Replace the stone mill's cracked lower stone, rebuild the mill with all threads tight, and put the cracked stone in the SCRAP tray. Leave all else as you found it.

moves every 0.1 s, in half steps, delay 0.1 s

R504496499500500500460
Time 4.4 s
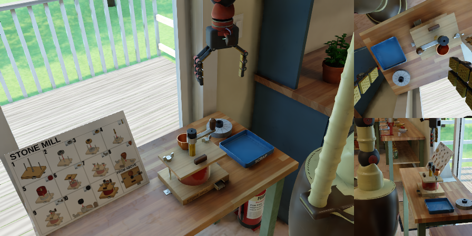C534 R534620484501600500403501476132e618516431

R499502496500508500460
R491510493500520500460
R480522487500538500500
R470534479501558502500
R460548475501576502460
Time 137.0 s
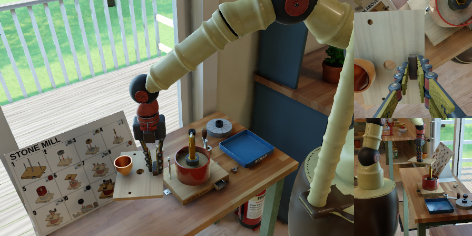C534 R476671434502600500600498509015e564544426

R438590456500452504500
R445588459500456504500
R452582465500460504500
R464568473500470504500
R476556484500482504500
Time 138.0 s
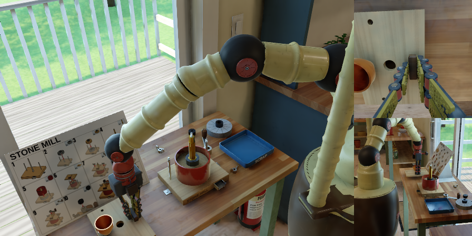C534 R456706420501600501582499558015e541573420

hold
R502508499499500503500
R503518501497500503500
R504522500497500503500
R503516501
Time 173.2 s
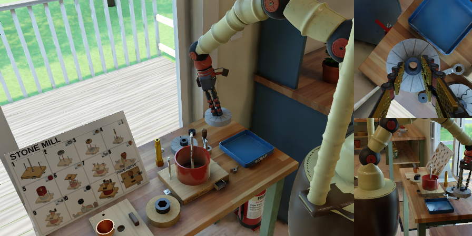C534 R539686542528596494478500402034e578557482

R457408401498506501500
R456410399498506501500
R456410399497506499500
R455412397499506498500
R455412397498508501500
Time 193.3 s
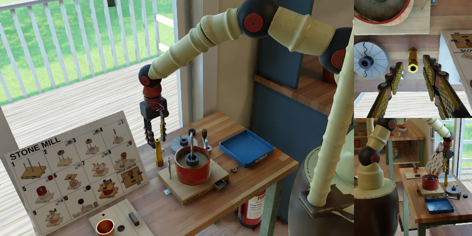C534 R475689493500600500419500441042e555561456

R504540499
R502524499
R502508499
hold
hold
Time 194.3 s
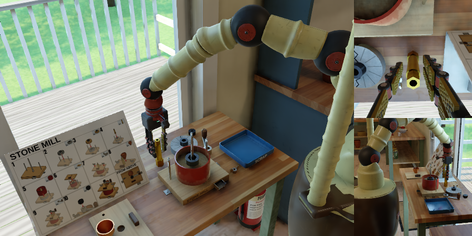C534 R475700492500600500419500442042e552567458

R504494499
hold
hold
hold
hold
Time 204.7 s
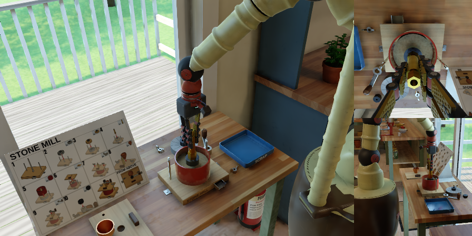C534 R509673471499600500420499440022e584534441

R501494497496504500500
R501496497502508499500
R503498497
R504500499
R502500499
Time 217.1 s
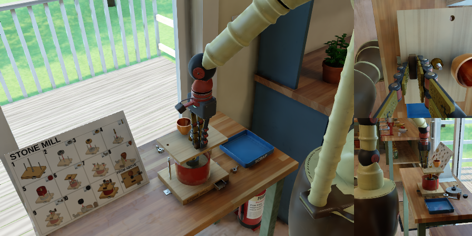C534 R516666461498600501443498582015e593528434

hold
R501496497
R503496497
R503498497
hold
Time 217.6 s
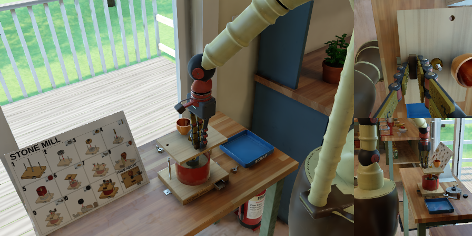C534 R516667461499600501443498582015e593529434

R504496499
hold
hold
R502508499
R502522499
R502536499
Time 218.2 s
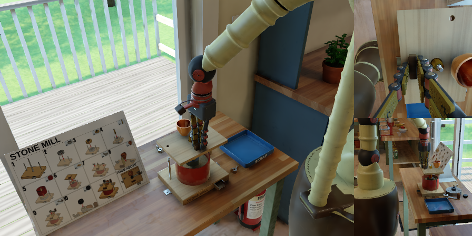C534 R516669461498600501443498582015e592529435

R502538499
R504530499
R504520499
R504510499
R504508499
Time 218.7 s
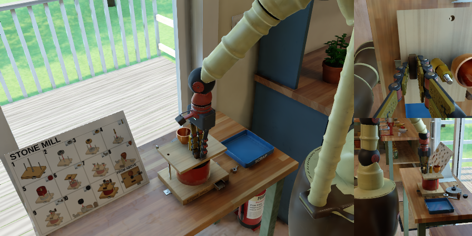C534 R516677461499600501443498582015e587533436

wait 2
R502494499
hold
R502496499
R502504499
R502514499
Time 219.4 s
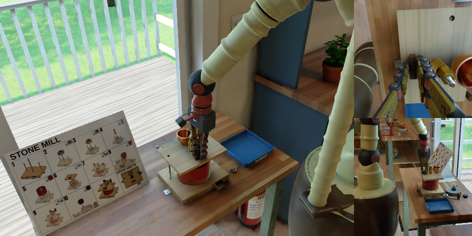C534 R516679461498600501443498582015e586534437

R501516497
R502510499
R502512499
R502510499500500500514
hold
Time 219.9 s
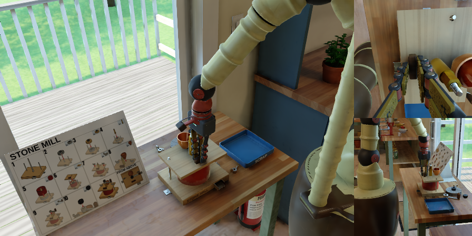C534 R516683460499600501443498582015e583536438

hold
hold
hold
hold
hold
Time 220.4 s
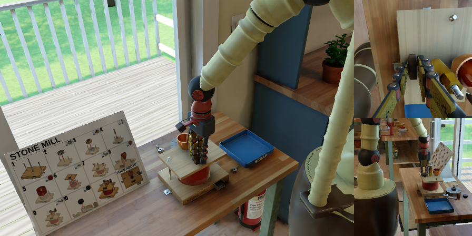C534 R516684461499600501443498582022e583536438

hold
hold
hold
R502480499
R502458499
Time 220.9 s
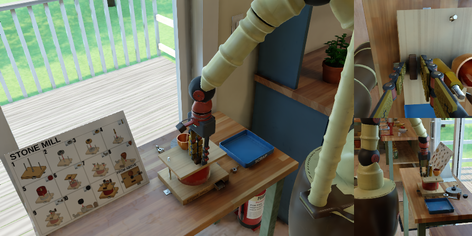C534 R516684460498600502443498582030e583536438

R504428499
R506410498
R504398499
R498400501499496498507
R485414517499482498500
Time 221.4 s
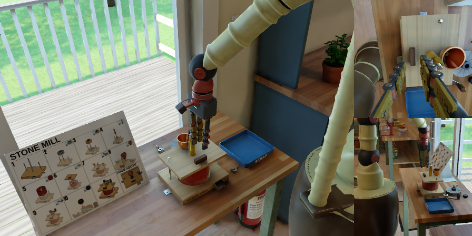C534 R516664460498600502443497582030e593528434

R471434535499464498500
R459464555501446497500
R449488567501432497500
R440510577501418497500
R433526587502408499500
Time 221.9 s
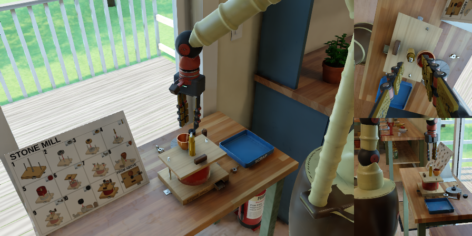C534 R506653473499600501413499549037e591528438

R435550586502408499500
R437570581503414501500
R444586571503422501500
R447592568503428501500
R452600564503432501500
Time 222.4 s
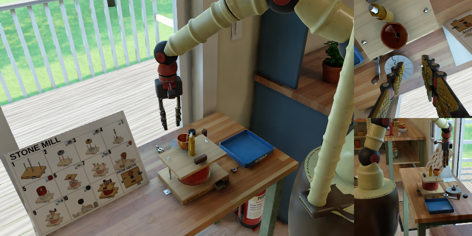C534 R488670495501600500404501473037e571544453

R453602561501436504500
R457600555501440504500
R463594549503448503500
R473584536503460501500
R481568523501472502500
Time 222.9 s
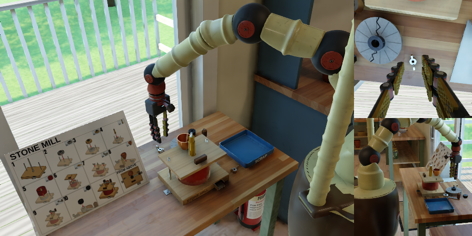C534 R477697510501600500431500427037e554568466

R491546510501486504500
R499530503503494503500
R502512499
R503502497501500502500
hold
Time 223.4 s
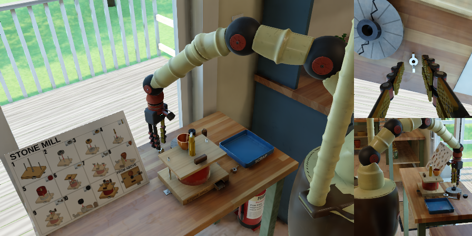C534 R474707513500600500439500421037e550578469

hold
R502514499
R501530497
R501538497500502500500
R500528500
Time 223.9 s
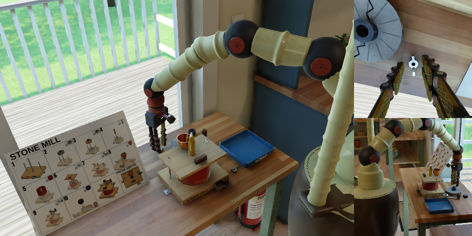C534 R475711513500600500439500421037e549580470

R504514499
hold
hold
R502496499
hold
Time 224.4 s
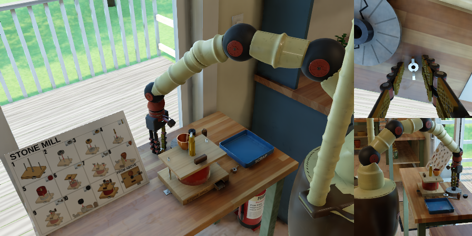C534 R474715513500600500438500421037e548583470

hold
R499496498500498500473
hold
hold
hold
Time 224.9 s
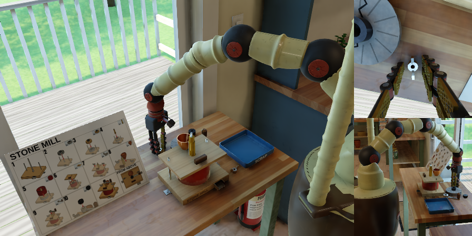C534 R474716513500600500439500421037e548583470

hold
hold
hold
hold
hold
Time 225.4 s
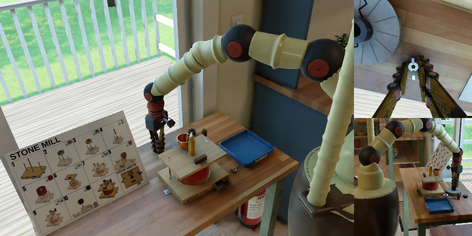C534 R474716513500600500439500421018e548583470

hold
hold
hold
R504494499
R504486499
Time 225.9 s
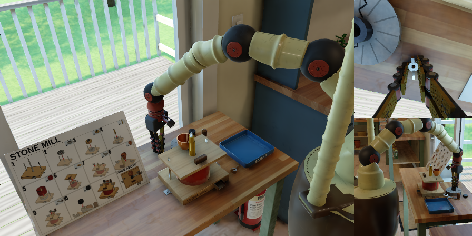C534 R474716513500600500439500421017e548583470

R504472499500498500500
R503448492500486500500
R505430481500468500500
R510418464502440499500
R515418451502414499500
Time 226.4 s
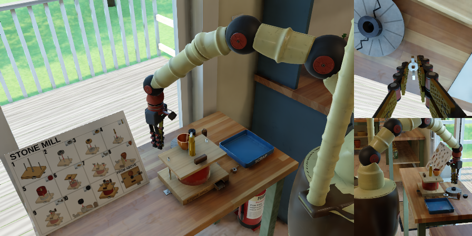C534 R475705510500600500453500412017e550576468

R517420446500400500500
R517426444499394498500
R517428444499394498500
R515428445501394497500
R517428444501394497500
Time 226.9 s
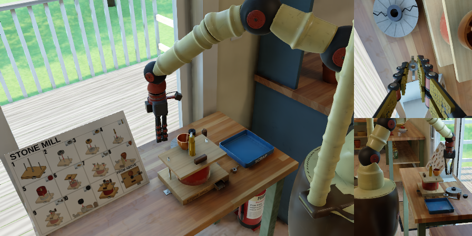C534 R478685496499600500542501409017e558559458

R517430444499394498500
R517434444499394498500
R517440444499396498500
R515460445499398498500
R516480447500400500500
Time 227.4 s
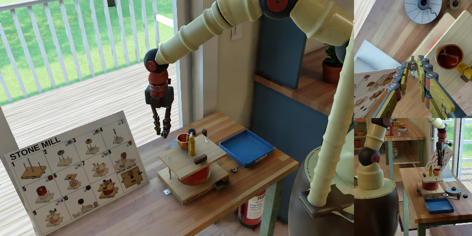C534 R482669482500600500599500483017e566546449

R514498449500402500500
R514506449500404500500
R517512450500406500500
R514516454500412500500
R512524461500426500500
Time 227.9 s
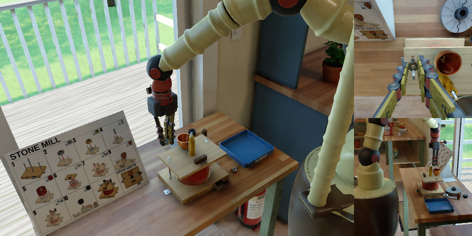C534 R485670470500600500581500559017e569542442

R509534468500444500500
R507534480500466500500
R505524491500486500500
R506510498
R504500499
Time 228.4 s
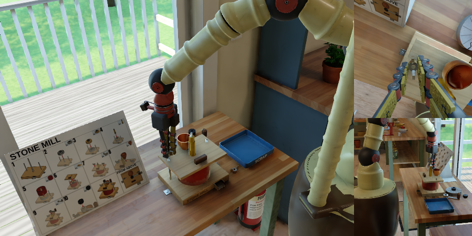C534 R487679463500600500548500588017e567544440

hold
hold
R504500499500498500500
R504504499
R504508499
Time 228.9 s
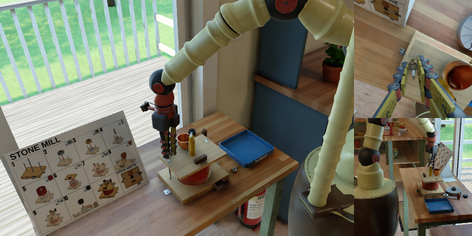C534 R487679463500600500547500588017e567545440

R501508497
R501508497
R504506499
R504504499
hold
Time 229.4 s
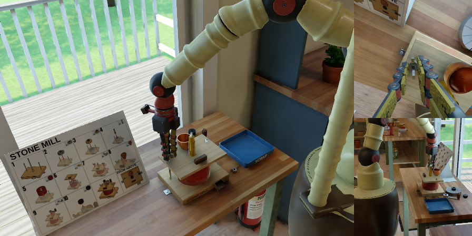C534 R487682463500600500547500588017e566546440

hold
hold
R502498499
R502504499
R502506499
R502504499
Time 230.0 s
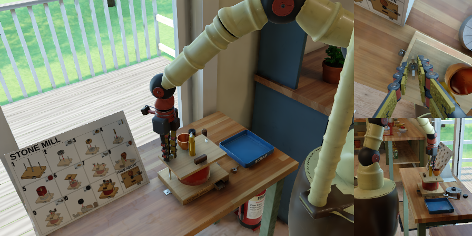C534 R487683463500600500547500588017e565547441

hold
R502502499501508502500
R502502499501546502500
R502502499500588500500
R502502499498610501500
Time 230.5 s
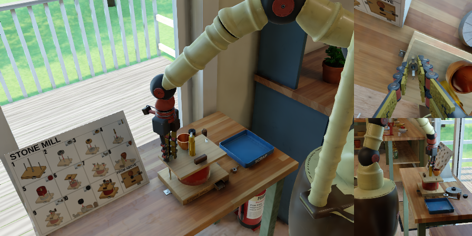C534 R487683463500600500558500581017e565547441

R502502499498616501500
R504502499500616500500
R504502499500616500500
R504502499498616501500
R504502499498616501500
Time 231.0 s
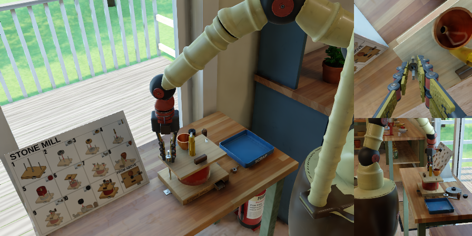C534 R487683463500600500600500503017e565547440

R506502498500616500500
R506502498500616500500
R506502498498616501500
R506502498498616501500
R505502496498616501500
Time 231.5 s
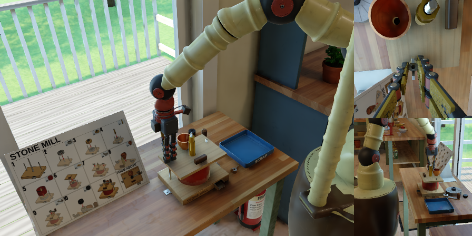C534 R487683464500600500543501410017e565547440

R505502496498616501500
R505504496498616501500
R505504496498616501500
R504504494498616501500
R504504494498616501500
